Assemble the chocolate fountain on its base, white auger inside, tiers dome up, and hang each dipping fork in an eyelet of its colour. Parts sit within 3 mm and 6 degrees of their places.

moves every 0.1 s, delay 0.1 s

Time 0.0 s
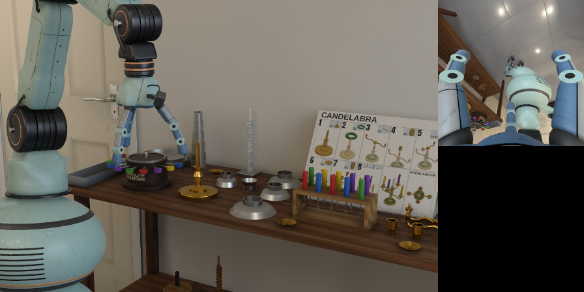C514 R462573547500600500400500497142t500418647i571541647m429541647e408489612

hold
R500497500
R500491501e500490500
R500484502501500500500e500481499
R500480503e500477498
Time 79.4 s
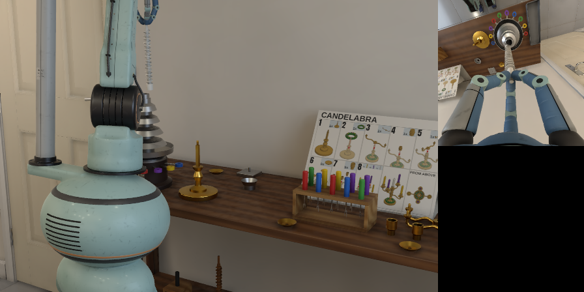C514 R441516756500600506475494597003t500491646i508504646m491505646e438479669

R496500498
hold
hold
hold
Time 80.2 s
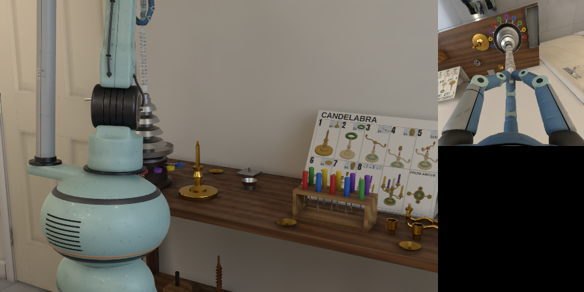C514 R438517754498600505474495596003t500491646i508504646m491505646e438478668

R500501500
hold
R500502500i488495493m511495494
R500502500
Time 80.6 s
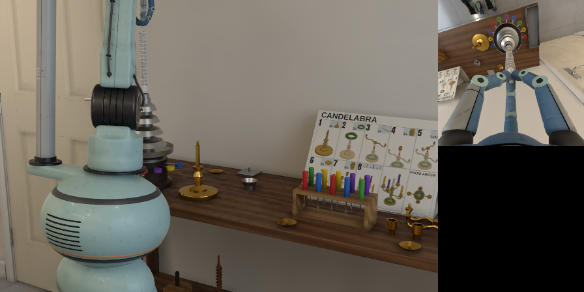C514 R438517754498600505474495596003t500491646i508504646m491505646e438478668

R500502500
hold
hold
hold
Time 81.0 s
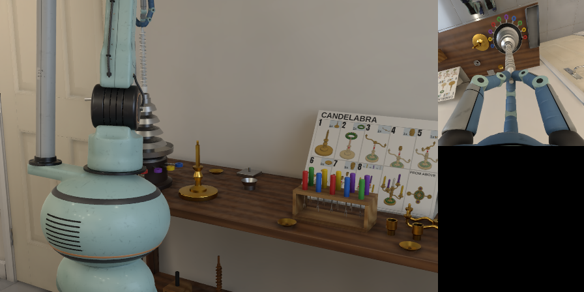C514 R438518754498600505474495596003t500491646i508505646m491505647e438478668

hold
hold
hold
R500501500
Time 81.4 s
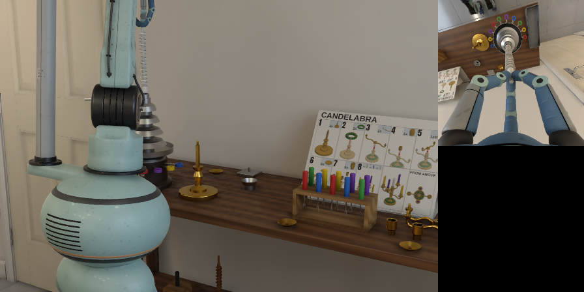C514 R438518754498600505474495596003t500491646i508505646m491505647e438478668

R500502500
R500502500
R500502500
R500503500
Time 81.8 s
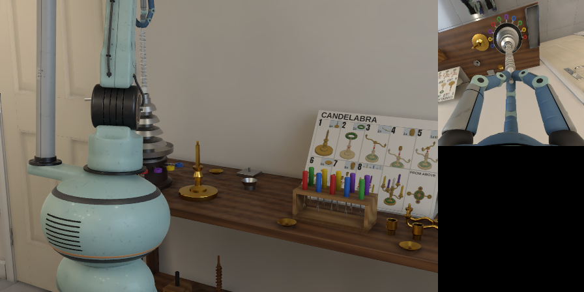C514 R438518754498600505474495596003t500491646i508505646m491505647e438478667

R500505500
R500505500
R500504500
hold
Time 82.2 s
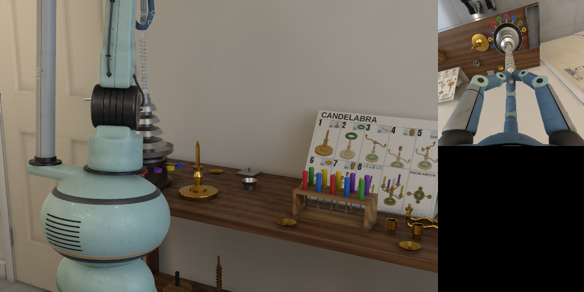C514 R438520754498600505474495596003t500491646i508505646m491505647e438478667

hold
hold
R500503499
R500508499
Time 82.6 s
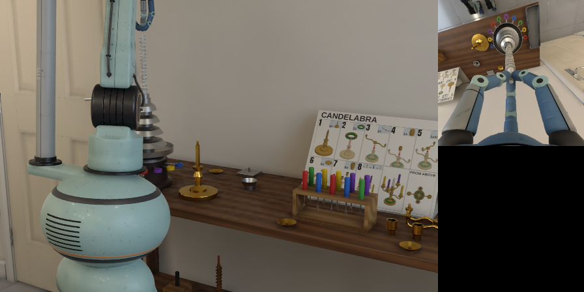C514 R438521754498600505474495596003t500491646i508505646m491505647e438478667

R500516499501500500500
R500524499
R500531499
R500535500
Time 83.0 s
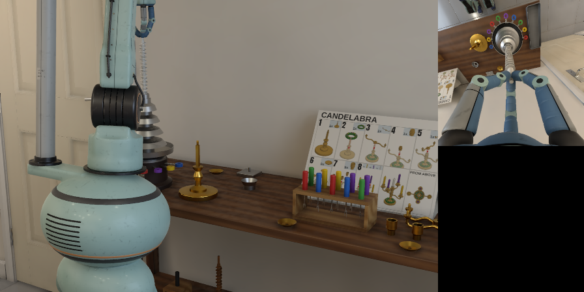C514 R438528754498600506474494596003t500491646i508505646m491505647e438478665

R500537500
R500539500
R500540500
R500540500
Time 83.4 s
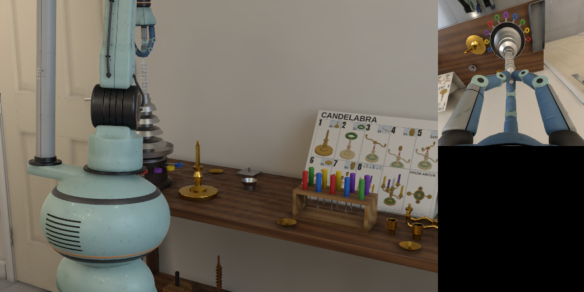C514 R438544754498600506474494596003t500491646i508505646m491505647e438477664

R500539500
R500537500
R500530500
R500521500
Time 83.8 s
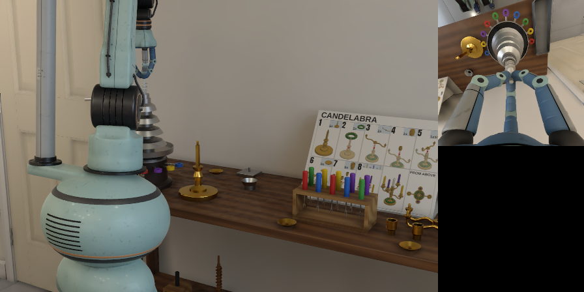C514 R438562754498600506473494596003t500491646i508505646m491505647e438478667

R500514499
R500511500
R500508500
R500505500
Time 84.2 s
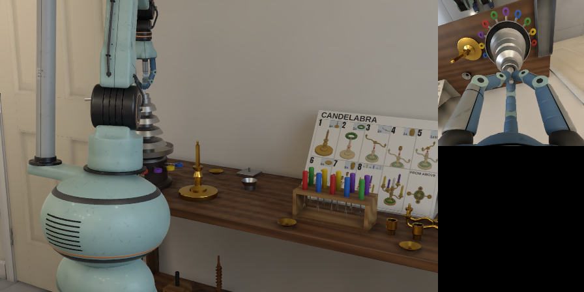C514 R438570754498600506473494596003t500491646i508505646m491505647e438479669

R500502500
R500501500
hold
hold
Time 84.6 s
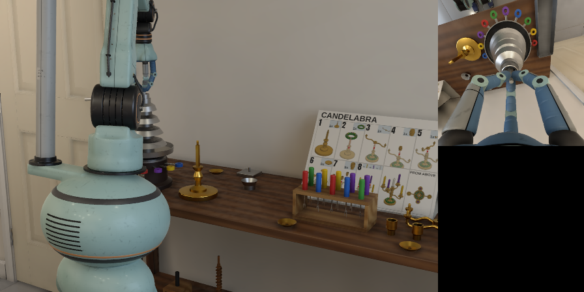C514 R438571754498600506473494596003t500491646i508505646m491505647e438479669

hold
R500501500
hold
R500501500t500507497i488494493m512494493
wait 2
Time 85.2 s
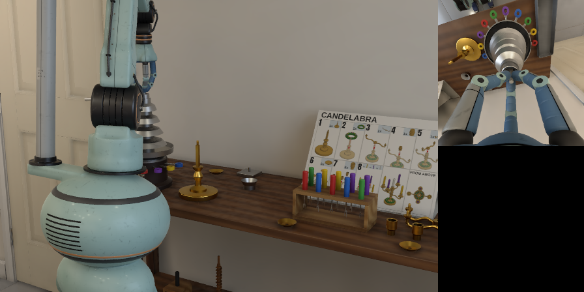C514 R438572754498600506473494596003t500491646i508505646m491505647e438479669

hold
Rt500504498i494497497m506497497
Rt500500499i499500500m501500500
Rt500498500i502501500m498501500
Rt500496500i503502500m497502500
Rt500494500i506503499m495503499
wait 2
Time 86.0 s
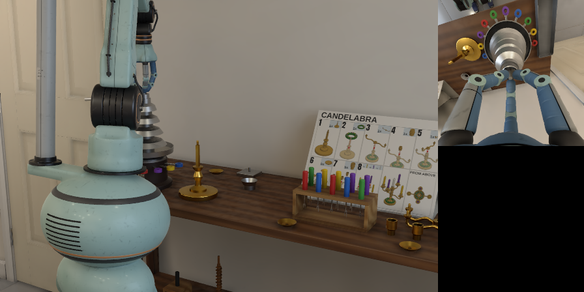C514 R438572754498600506473494596011t500486646i511507646m488507647e438479669

hold
hold
hold
R500498500
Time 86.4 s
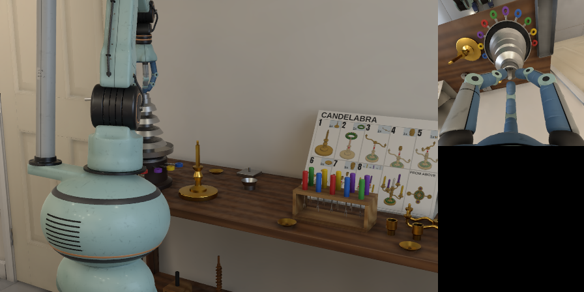C514 R438572754498600506473494596018t500483646i515508646m485508646e438479669

R500495500
R507491499t500487500i511506500m489506500
R518486497t500476500i520512500m479512500
R531489496
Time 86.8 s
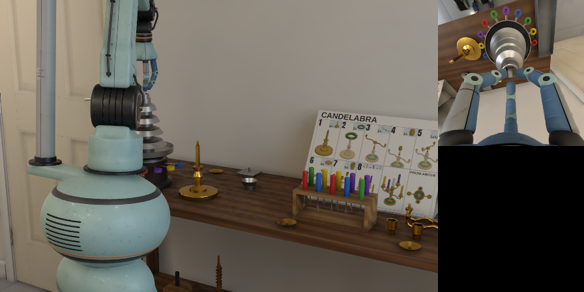C514 R439569754498600506473494596023t500480647i517509646m483510646e438479668

R542501495t500488500i512507500
R549512494
R549520494499500499500m499501500
R546526494
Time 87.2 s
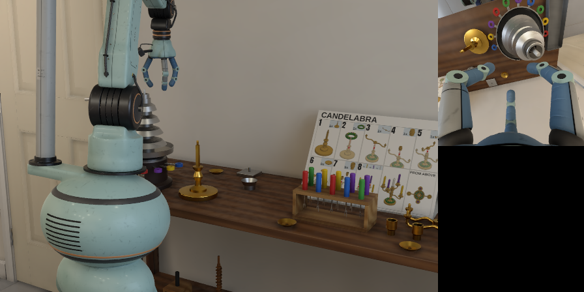C514 R456569752498600506473494596065t500460647i535520646m465520646e441479668

R545530494499500499500
R543533494
R542535494499500499500
R539535495
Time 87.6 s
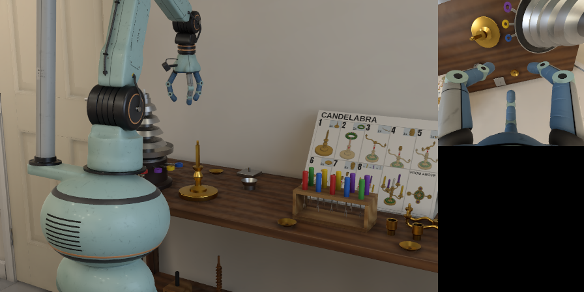C514 R473580750498600505473495596065t500459647i535520646m465520646e447481674

R538537495499499499500
R537538495
R536539495
R535540495499500499500
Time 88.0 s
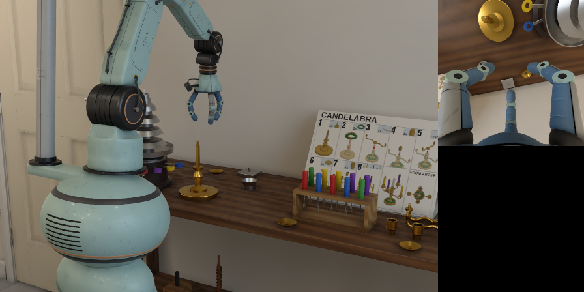C514 R491596747498600503472497596065t500459647i535520646m465520646e457487683

R534541496
R533541496
R532541495500500499500
R531543495499500499500
